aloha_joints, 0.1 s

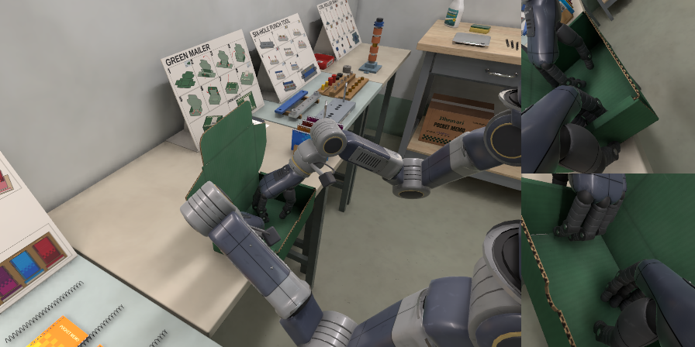R joints 26 42 -55 99 37 -82 2, 505 -44 817, 1 0 -100, 77 64 1, 26, tips 14 28 123, 21 69 125, 4 69 125, -13 70 121, -28 72 109. L joints 1 40 -3 85 40 -114 -65, 487 103 822, 0 6 -100, -8 100 6, 13, tips 15 -36 122, 21 -64 124, 4 -65 124, -12 -68 121, -28 -69 109. Torso joints 475. Base. Camera 211 514 1402, 42 -69 -59, -86 -52 0
[0.025, 0.690, -0.055, 1.477, 0.690, -1.996, -1.129, 0.13, 0.015, -0.036, 0.122, 0.021, -0.064, 0.124, 0.004, -0.065, 0.124, -0.012, -0.068, 0.121, -0.028, -0.069, 0.109, 0.458, 0.726, -0.965, 1.727, 0.642, -1.425, 0.035, 0.27, 0.014, 0.028, 0.123, 0.021, 0.069, 0.125, 0.004, 0.069, 0.125, -0.013, 0.070, 0.121, -0.028, 0.072, 0.109, 0.475, 0.000, 0.000, 0.000]

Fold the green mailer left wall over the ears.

[0.024, 0.695, -0.055, 1.479, 0.692, -1.999, -1.125, 0.00, 0.017, -0.057, 0.114, 0.020, -0.050, 0.120, 0.004, -0.059, 0.123, -0.012, -0.066, 0.121, -0.028, -0.067, 0.109, 0.465, 0.706, -0.978, 1.718, 0.634, -1.411, 0.022, 0.29, 0.015, 0.025, 0.124, 0.021, 0.068, 0.125, 0.004, 0.069, 0.125, -0.013, 0.070, 0.121, -0.028, 0.072, 0.109, 0.474, 0.000, 0.000, 0.000]
